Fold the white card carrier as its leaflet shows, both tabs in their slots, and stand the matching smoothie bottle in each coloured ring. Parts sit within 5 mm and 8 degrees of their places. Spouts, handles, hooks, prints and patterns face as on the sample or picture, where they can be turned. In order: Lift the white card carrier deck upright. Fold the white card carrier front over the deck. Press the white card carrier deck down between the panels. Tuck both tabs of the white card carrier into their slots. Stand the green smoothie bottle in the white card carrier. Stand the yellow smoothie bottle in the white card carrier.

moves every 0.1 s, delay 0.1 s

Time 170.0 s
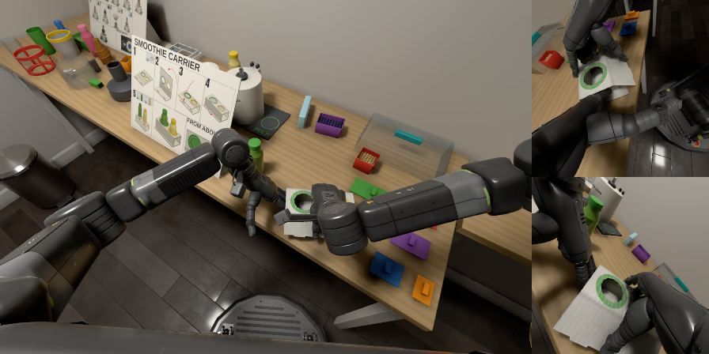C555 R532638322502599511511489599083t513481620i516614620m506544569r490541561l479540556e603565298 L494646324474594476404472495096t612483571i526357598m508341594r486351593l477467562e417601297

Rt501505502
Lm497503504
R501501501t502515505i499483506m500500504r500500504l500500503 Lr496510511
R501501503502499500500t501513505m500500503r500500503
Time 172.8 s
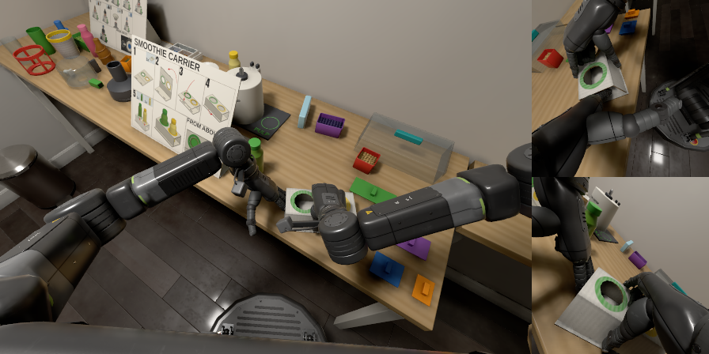C555 R533640325502597522508478597068t513490623i516604625m506544571r491541563l479539557e603567298 L494646324473593476405471494096t612483571i526358599m509340594r486351592l477467562e418600298

Rt500508501 Lr495509510
Rt500503500i501493502
R501502501i500493502 L498507498r495508509
hold
hold
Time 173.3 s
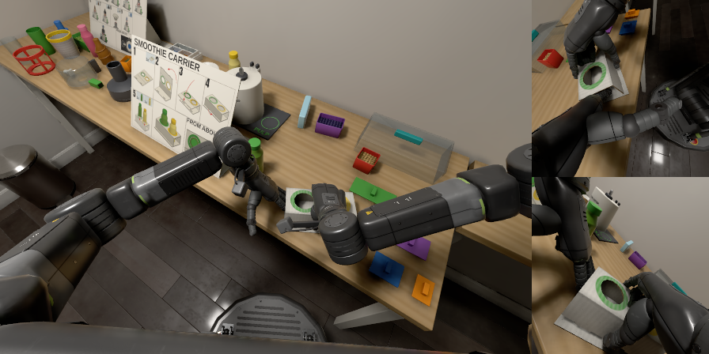C555 R533640326502597523508477597064t514494623i516603625m506544571r491541563l479539557e602567298 L494646324473593476405471494096t612483571i526358599m509341594r486351592l477467562e418600298

hold
R501503500 L498509498498500506500
R501505500499500500500 L497511498498500504500
R501506499 L497512498498500503500
R501506499498500500500 L496513498498500503500r495507508
R501507499t500505500 L495513498497500502500
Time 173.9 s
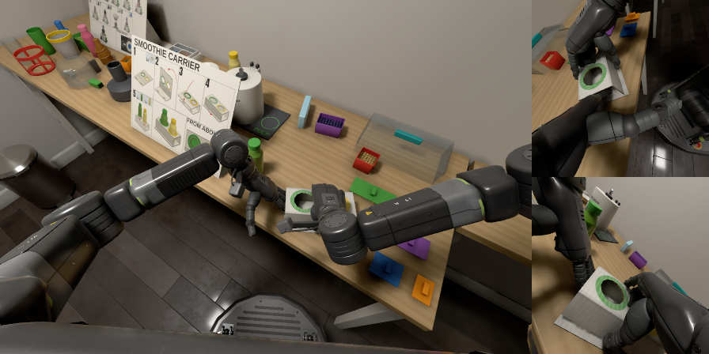C555 R533641326502597523508477597065t514494623i516604624m506544571r491541563l479539557e602568298 L494647324477594476403475494096t612483571i526358599m508341595r486352593l477467562e416601297

R501508499t501509500 L495514498497500502500r495506507
Rt501512500i500491503
Rt501511499 Lm500503503
Ri500488504
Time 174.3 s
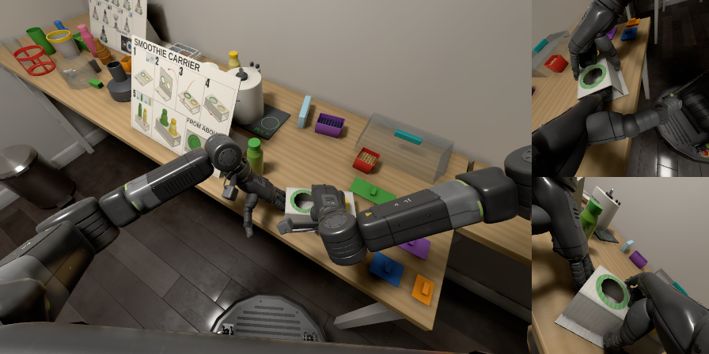C555 R533641326502597523508477597063t514498623i516609623m506544571r491541563l479539557e602568298 L494648324483596477402481495096t612483571i526358599m508342596r485352593l477467562e415602295

Rt501506499
R501506498
R501506497
R500506495
R500506494 Lm499503504
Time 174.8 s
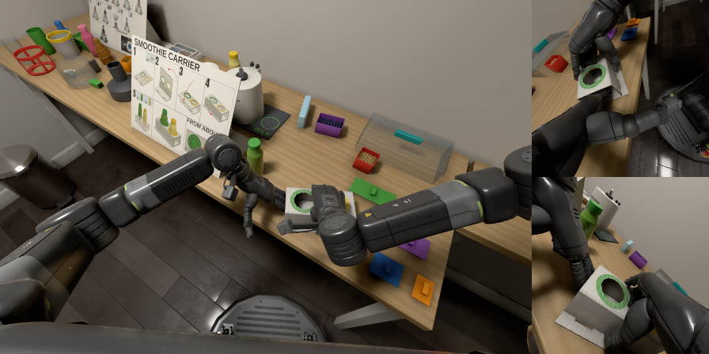C555 R533641325502597523508477597060t515501622i516609623m506544571r491541563l479539557e602569298 L494648324483596477402481495096t612483571i526358598m508342596r485352593l477467562e414602295

R500506494
R501506495t501505499
Rt501508498e498499502
Rt501510497
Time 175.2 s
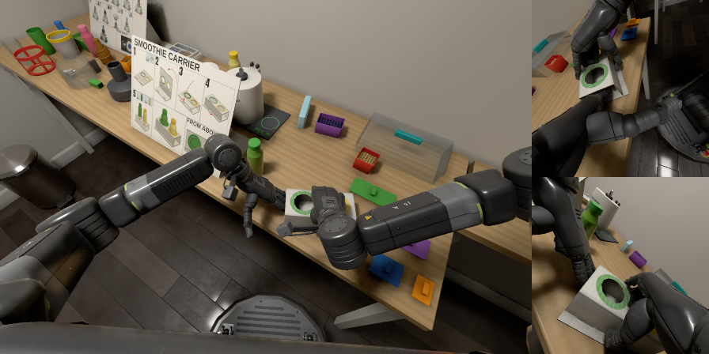C555 R533641324502597523508476597059t515502622i516609623m506544571r491541563l479539557e602569298 L494648324483596477402481495096t612483571i526357598m508342596r485352593l477467562e414602295

Rt501511497
Rt501509498 Lr496506507
Rt501506498
hold
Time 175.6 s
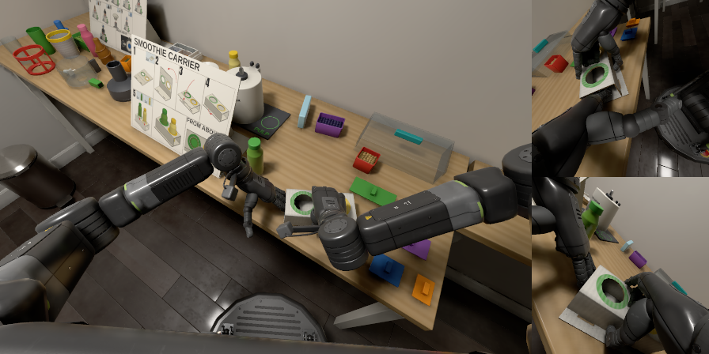C555 R533641324502597523508476597055t516507619i516609623m506544571r491541563l479539557e602568298 L494648324483596477402481495096t612483571i526357598m508342595r485352593l477467562e414602295

hold
R501507499498500500500
R501509499500500500500
R501510499501500500500
R501510499501501499500
hold
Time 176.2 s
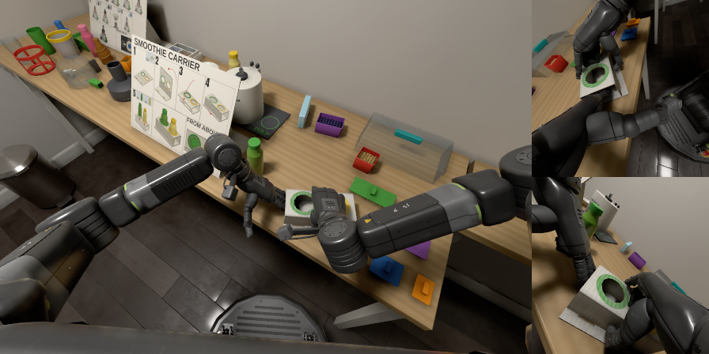C555 R533641324501596526508474596055t516507619i516609623m506544570r491541563l479539557e602569298 L494648324483596477402481494096t612483571i526357598m508342595r485352593l477467562e414602295

R501510500498500500500
hold
hold
R502509503494500500500t500504499i500492503 L496504499498500504500
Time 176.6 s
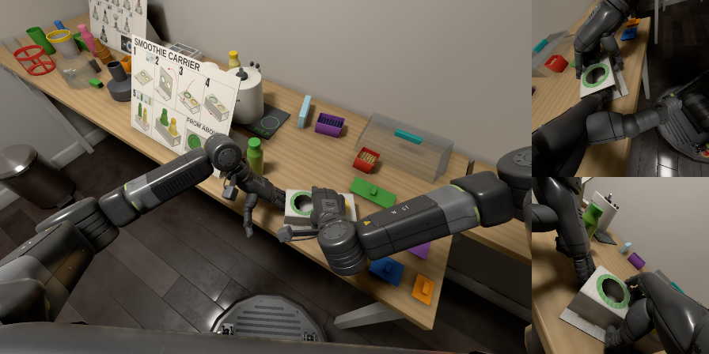C555 R533641324502596527508473596055t516506619i516609623m506544570r491541563l479539557e601570298 L494648324483596477402481494096t612483571i526357598m507342595r485352593l477467562e414602295

R502509506491500500500t500501500i500498501m500500501 L495499500500500501500
R502508506492501500500t500499501i500499500m500501501 L492497501500500501500r497505506
R502507505495501500500t499500502m500501502 L489497501m500500499r499502503
Rt499500503 L486497501m499498497r501500501
